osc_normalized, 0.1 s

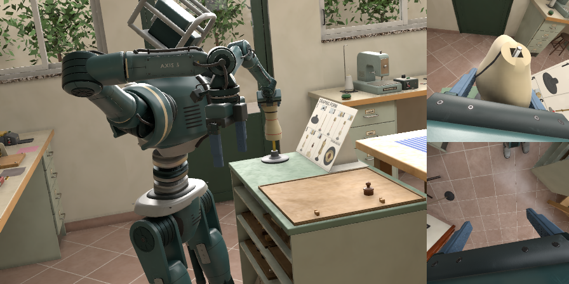R 392 -344 416, 0 0 -100, 0 100 0, 110. L -39 921 282, -35 75 -56, 91 42 1, 79. Base. Camera 903 -1312 714, -48 84 -24, 88 47 -11

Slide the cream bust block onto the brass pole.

[0.000, 0.000, 0.000, 0.000, 0.000, 0.000, -1.00, 0.001, 0.001, -0.011, 0.000, 0.000, 0.000, -0.26, 0.000, 0.000, 0.000]
